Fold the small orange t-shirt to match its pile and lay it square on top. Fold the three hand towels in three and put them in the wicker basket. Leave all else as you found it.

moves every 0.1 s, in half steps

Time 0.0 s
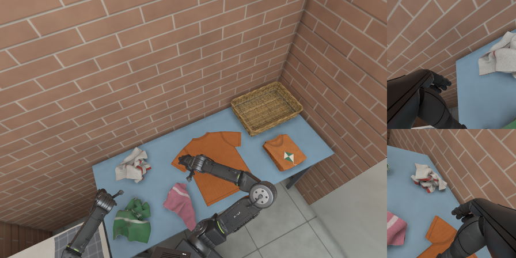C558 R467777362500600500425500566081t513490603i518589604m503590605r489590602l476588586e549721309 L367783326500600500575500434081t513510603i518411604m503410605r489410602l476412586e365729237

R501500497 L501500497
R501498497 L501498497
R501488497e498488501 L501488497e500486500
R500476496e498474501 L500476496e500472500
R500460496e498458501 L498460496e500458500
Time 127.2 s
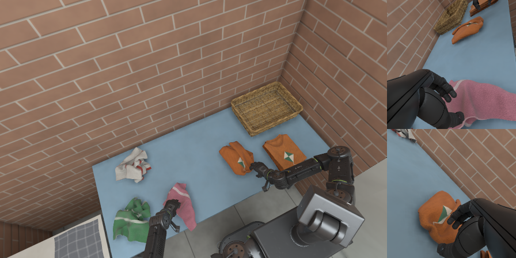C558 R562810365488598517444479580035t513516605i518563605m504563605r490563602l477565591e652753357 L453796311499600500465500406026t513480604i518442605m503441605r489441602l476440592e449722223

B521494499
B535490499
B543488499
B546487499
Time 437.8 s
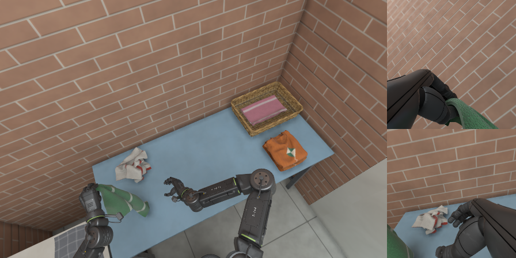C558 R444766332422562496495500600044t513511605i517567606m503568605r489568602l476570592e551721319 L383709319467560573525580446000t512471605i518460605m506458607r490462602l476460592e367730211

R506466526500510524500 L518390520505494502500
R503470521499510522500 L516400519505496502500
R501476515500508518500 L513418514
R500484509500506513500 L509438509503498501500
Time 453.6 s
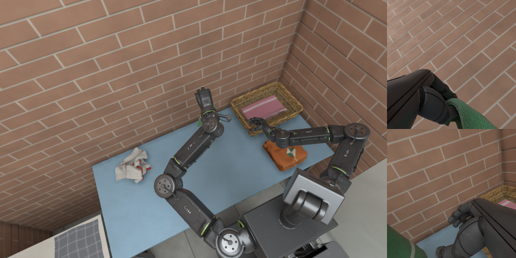C558 R555759414416550523526500596044t512511605i517567606m503568605r489568602l476570592e657723369 L495689415483557580513582444000t512471605i518460605m506458607r490462602l476460592e456718319

hold
hold
hold
hold
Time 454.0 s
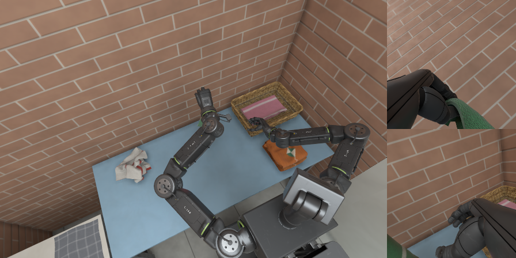C558 R555759413417550523526500596044t512511605i517567606m503568605r489568602l476570592e657723369 L495689415483557580513582444000t512471605i518460605m506458607r490462602l476460592e456718319

hold
hold
hold
hold
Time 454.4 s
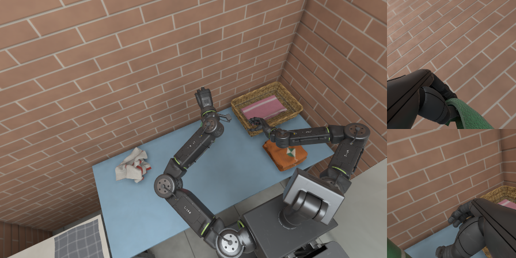C558 R555759413417550523526500596044t512511605i517567606m503568605r489568602l476570592e657723369 L495689415483557580513582444000t512471605i518460605m506458607r490462602l476460592e456718319

hold
hold
hold
hold
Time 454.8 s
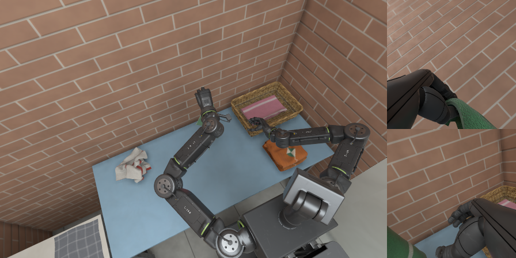C558 R555759413417550523526500596044t512511605i517567606m503568605r489568602l476570592e657723369 L495689415483557580513582444000t512471605i518460605m506458607r490462602l476460592e456718319

hold
hold
hold
hold
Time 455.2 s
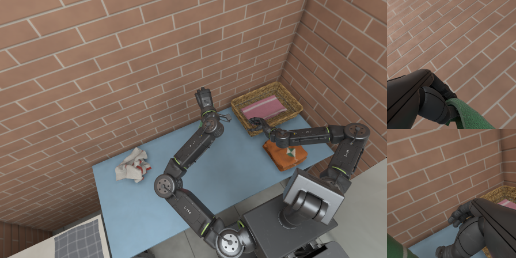C558 R555759413417550523526500596044t512511605i517567606m503568605r489568602l476570592e657723369 L495689415483557580513582444000t512471605i518460605m506458607r490462602l476460592e456718319

hold
hold
hold
hold
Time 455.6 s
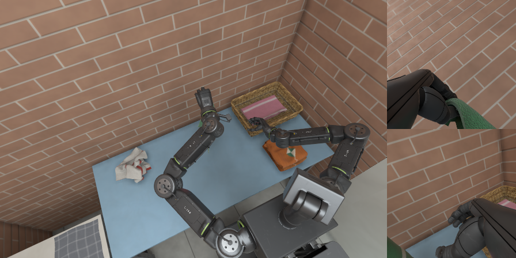C558 R555759413417550523526500596044t512511605i517567606m503568605r489568602l476570592e657723369 L495689415483557580513582444000t512471605i518460605m506458607r490462602l476460592e456718319

hold
hold
hold
hold
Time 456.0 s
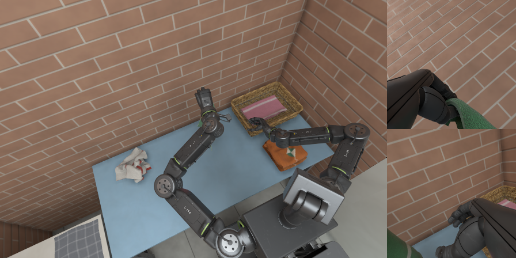C558 R555759413417550523526500596044t512511605i517567606m503568605r489568602l476570592e657723369 L495689415483557580513582444000t512471605i518460605m506458607r490462602l476460592e456718319

hold
hold
hold
hold
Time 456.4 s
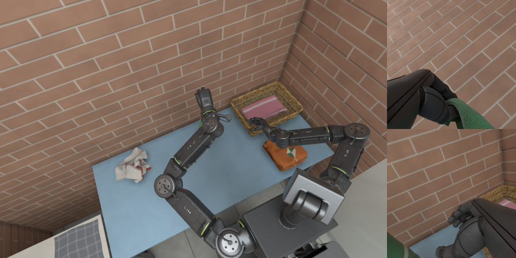C558 R555759413417550523526500596044t512511605i517567606m503568605r489568602l476570592e657723369 L495689415483557580513582444000t512471605i518460605m506458607r490462602l476460592e456718319

hold
hold
hold
hold
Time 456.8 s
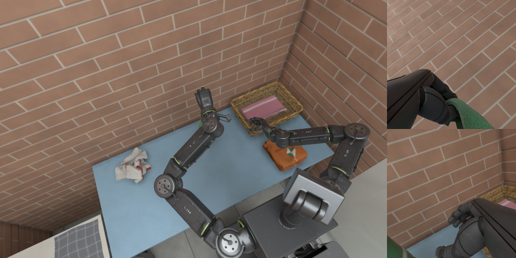C558 R555759413417550523526500596044t512511605i517567606m503568605r489568602l476570592e657723369 L495689415483557580513582444000t512471605i518460605m506458607r490462602l476460592e456718319

hold
hold
hold
hold
